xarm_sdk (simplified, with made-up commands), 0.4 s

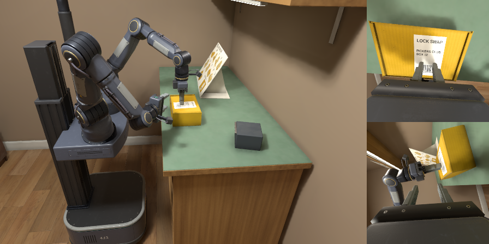R 380 -158 162, 47 88 -7, -14 0 -99, 51. L 471 -26 97, 0 0 -100, -2 -100 0, 23. Base. Camera 330 -1160 626, 12 86 -50, 99 -12 2
right.set_servo_cartesian([379.7, -158.1, 161.9, -93.9, 7.1, -28.8])
right.set_gripper_position(390)
left.set_servo_cartesian([471.2, -26.3, 97.1, -179.9, -0.2, -0.9])
left.set_gripper_position(178)
base.move(0.0, 0.0, 0.0)

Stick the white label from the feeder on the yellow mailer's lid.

right.set_servo_cartesian([379.7, -157.9, 161.9, -93.9, 7.0, -28.8])
left.set_servo_cartesian([449.5, -25.7, 84.0, -179.9, -0.1, -0.9])
base.move(-0.1, 0.0, 0.0)
